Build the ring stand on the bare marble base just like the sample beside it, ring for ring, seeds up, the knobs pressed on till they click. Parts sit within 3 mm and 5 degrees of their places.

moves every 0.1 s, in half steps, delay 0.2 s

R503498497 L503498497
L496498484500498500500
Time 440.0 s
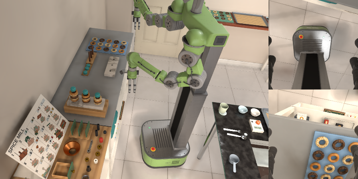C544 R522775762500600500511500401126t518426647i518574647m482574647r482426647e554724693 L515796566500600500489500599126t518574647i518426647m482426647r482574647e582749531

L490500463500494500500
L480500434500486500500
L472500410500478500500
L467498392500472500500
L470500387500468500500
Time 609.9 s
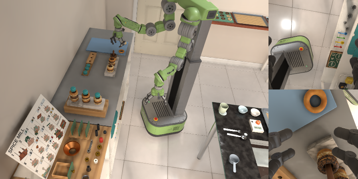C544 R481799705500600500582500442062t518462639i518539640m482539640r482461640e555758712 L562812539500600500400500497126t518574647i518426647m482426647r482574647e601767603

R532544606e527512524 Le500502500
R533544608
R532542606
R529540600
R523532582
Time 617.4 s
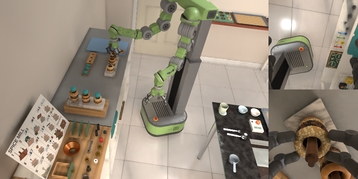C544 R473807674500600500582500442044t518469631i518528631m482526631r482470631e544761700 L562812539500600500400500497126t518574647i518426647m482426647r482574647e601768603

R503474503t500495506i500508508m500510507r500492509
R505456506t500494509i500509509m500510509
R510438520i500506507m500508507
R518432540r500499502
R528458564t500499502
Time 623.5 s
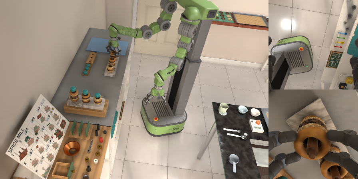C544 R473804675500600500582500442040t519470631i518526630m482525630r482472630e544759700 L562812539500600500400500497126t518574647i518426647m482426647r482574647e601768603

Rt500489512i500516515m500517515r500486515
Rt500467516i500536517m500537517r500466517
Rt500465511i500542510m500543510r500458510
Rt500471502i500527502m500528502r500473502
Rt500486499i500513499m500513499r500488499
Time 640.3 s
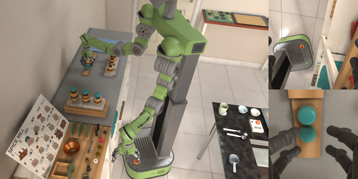C544 R419812639501600501600499491042t518471647i518529647m482529647r482471646e489746608 L510798412500600500400500497126t518574647i518426647m482426647r482574647e549753476

hold
hold
R501510501t500503500i500497500m500497500r500502500
R501522501t500505500i500495500m500494500r500505500
R501528501t500505500i500495500
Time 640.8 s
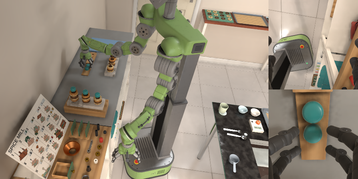C544 R417815638500600500600500491042t518471647i518529647m482529647r482471646e488746607 L511798412500600500400500497126t518574647i518426647m482426647r482574647e549753476

R503524500t500505500i500495500m500494500r500505500
R503516500t500505500i500495500m500494500r500504500
R503508500t500505500i500495500m500494500r500504500
Rt500505500i500495500m500494500r500504500
Rt500505500i500495500m500494500r500504500
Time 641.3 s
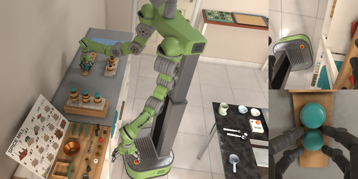C544 R417821638500600500600500491028t518479647i518522647m482521647r482477646e487747608 L510798412500600500400500497126t518574647i518426647m482426647r482574647e549753476

Rt500505500i500495500m500494500r500504500
Rt500500499i500495500m500499500r500504501
Rt500499499i500497499r500504500
Ri500500499m500501499r500505500
Rt500504499i500496499m500494498r500503499
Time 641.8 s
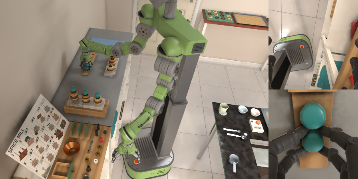C544 R417822638500600500600500491017t518483647i518516647m482515648r482482647e487748608 L510798412500600500400500497126t518574647i518426647m482426647r482574647e549753476

Rt500507499i500492498m500489497r500506498
Rt500506499m500490497r500506497
R501496499i500492497m500492497r500507497
R503484500m500494498
R507470502r500506498
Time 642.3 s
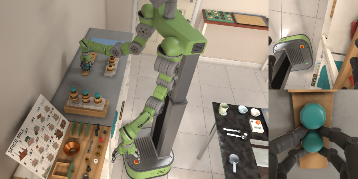C544 R417822638500600500600500491015t519484647i518514647m482513647r482484647e487748608 L510798412500600500400500497126t518574647i518426647m482426647r482574647e549753476

R522452507
R541442509
R563436516
R581440521
R591444525
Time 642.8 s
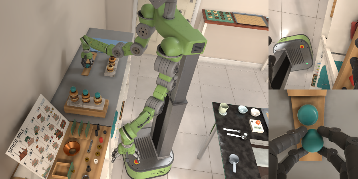C544 R420813639499600501600501491015t519484647i518514647m482513647r482485646e491748607 L510798412500600500400500497126t518574647i518426647m482426647r482574647e549753476

R594446526
R594450526
R595454527
R598464527
R601474527
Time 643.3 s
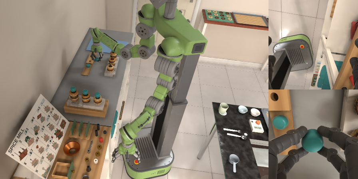C544 R442799645499600501600501491015t519484647i518514647m482513647r482485646e507748604 L511798412500600500400500497126t518574647i518426647m482426647r482574647e549753476

R597486526e549484482 Le500502500
R584494524e542484484 Le500504500
R563500518
R543502512
R522500507
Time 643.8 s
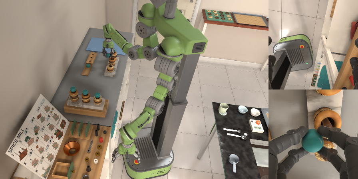C544 R465793652499600501600501491015t519484647i518514647m482513647r482485646e521746600 L511797412500600500400500497126t518574647i518426647m482426647r482574647e549753476

hold
hold
hold
R503504500
R506508500
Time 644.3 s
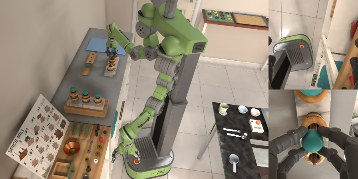C544 R471793654500600501600500491015t519484647i518514647m482513647r482485646e523745599 L510798412500600500400500497126t518574647i518426647m482426647r482574647e549754475

R506512500t499506497r501505498
R503514500
hold
hold
hold
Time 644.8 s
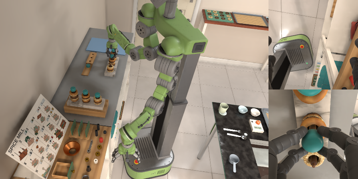C544 R471796654500600500600500491014t519484646i518514647m482513647r482484646e523747599 L510798412500600500400500497126t518574647i518426647m482426647r482574647e549754475

hold
R503502500t500503499i500496499m500497499r500503499
R503506500t500501500i500499500m500499500r500501500
Rt500499500i500501500m500501500r500499500
Rt500498500i500502500m500502500r500498500
Rt500498500i500502500m500502500r500498500
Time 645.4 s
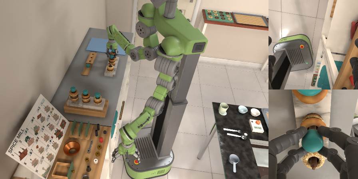C544 R471797654500600501600500491016t519483646i518515647m482514647r482484647e523747598 L510798412500600500400500497126t518574647i518426647m482426647r482574647e549754475

R500496500t500497500i500503500m500503500r500497500
R494480500t500492500i500510500m500511500r500491500
R480464499t500490500i500512500m500513500r500489500
R449462495t500493500
R417474492r500496500
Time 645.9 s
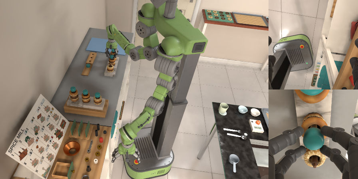C544 R470794654500600501600500491030t519476647i518522647m482521647r482477647e523747599 L510798412500600500400500497126t518574647i518426647m482426647r482574647e549754475

R399494490
R394514491
R398534493
R406548491
R411558492
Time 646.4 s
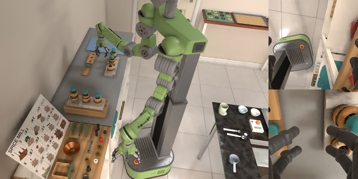C544 R448792651501600500600499491042t519471647i518529647m482529647r482471647e510744605 L510798412500600500400500497126t518574647i518426647m482426647r482574647e549754475

R414562492
R418564493
R424564494
R442556493
R466542496
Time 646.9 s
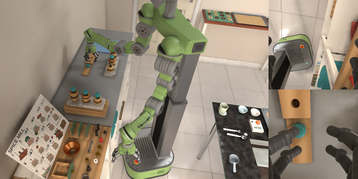C544 R425808649501600500600499491042t519471647i518529647m482529647r482471647e493744611 L510798412500600500400500497126t518574647i518426647m482426647r482574647e549754476

R487524498
hold
hold
hold
R503512500t500503500i500496500m500496500r500503500
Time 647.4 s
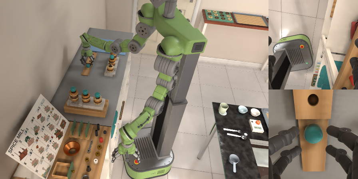C544 R418815648500600500600500491042t519471647i518529647m482529647r482471647e486743613 L510798412500600500400500497126t518574647i518426647m482426647r482574647e549754476

R501524501t500505500i500494500m500494500r500505500
R501528501t500505500i500494500m500494500r500505500
R500522500t500505500i500494500m500494500r500505500
R503516500t500505500i500494500m500494500r500505500
R503508500t500505500i500494500m500494500r500505500
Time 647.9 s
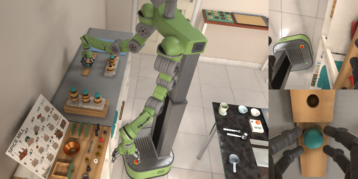C544 R418820649500600500600500491031t519476647i518523647m482524647r482476647e485744613 L510798412500600500400500497126t518574647i518426647m482426647r482574647e549754476

Rt500505500i500494500m500494500r500505500
Rt500505500i500494499m500494499r500505500
Rt500505500i500494499m500494499r500505500
Rt500499500i500497500m500499500r500506500
Rt500502499i500497499m500496499r500503499
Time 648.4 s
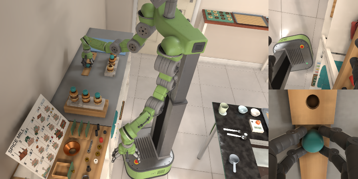C544 R418822649500600500600500491016t519483647i518515647m482516647r482482647e485744613 L510798412500600500400500497126t518574647i518426647m482426647r482574647e549754476

Rt500506498i500492497m500491497r500507497
Rt500505498i500494497m500492497r500505497
Ri500495498m500494498r500505498
Rt499503499
R504496499
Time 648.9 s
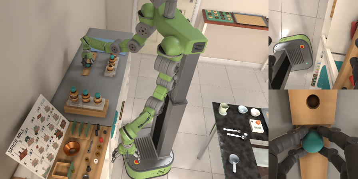C544 R418822649500600500600500491013t519485646i518514646m482515647r482484647e485744613 L510798412500600500400500497126t518574647i518426647m482426647r482574647e549754476

R506484497
R510468496
R527448491
R550436484
R576436477
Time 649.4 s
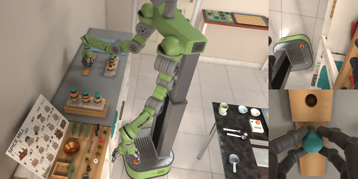C544 R419818648500600501600500491013t519485646i518514646m482515647r482484647e487745612 L510798412500600500400500497126t518574647i518426647m482426647r482574647e549754476

R593442469t500504499i500495498m500494498r500506498
R602446466i500494498m500493497r500507498
R602450466
R605458467
R606470465
